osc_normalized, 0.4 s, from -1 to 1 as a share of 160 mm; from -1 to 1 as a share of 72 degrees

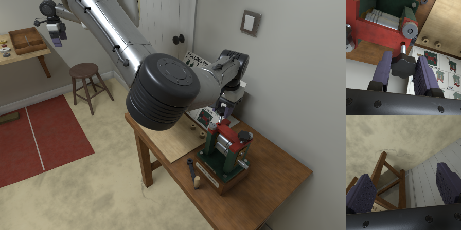R 392 -400 289, 0 0 -100, 0 -100 0, 94. L -348 315 305, 0 -1 -100, 62 -79 1, 36. Base. Camera -116 827 767, -9 -73 -67, -99 11 0

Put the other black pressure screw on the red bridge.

[0.000, 0.000, 0.000, 0.000, 0.000, 0.000, -1.00, -0.004, -0.001, -0.034, 0.007, 0.000, 0.001, 0.99, 0.000, 0.000, 0.000]
